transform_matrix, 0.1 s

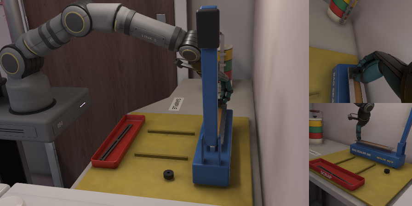R 655 76 114, -1 -1 -100, 67 74 -1, 20, tips 15 23 104, 18 56 104, 3 56 105. Base. Camera 716 -825 491, -26 89 -39, 97 25 -7
matrix: -0.744 0.668 -0.007 0.655 0.668 0.744 -0.008 0.076 -0.001 -0.011 -1.000 0.114; gripper: 0.020; thumb: 0.015 0.023 0.104; index: 0.018 0.056 0.104; middle: 0.003 0.056 0.105
base: 0.000 0.000 0.000

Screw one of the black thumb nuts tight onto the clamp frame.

matrix: -0.513 0.858 -0.005 0.656 0.858 0.513 -0.003 0.076 0.000 -0.006 -1.000 0.115; gripper: 0.004; thumb: 0.013 0.037 0.101; index: 0.017 0.051 0.103; middle: 0.003 0.053 0.104
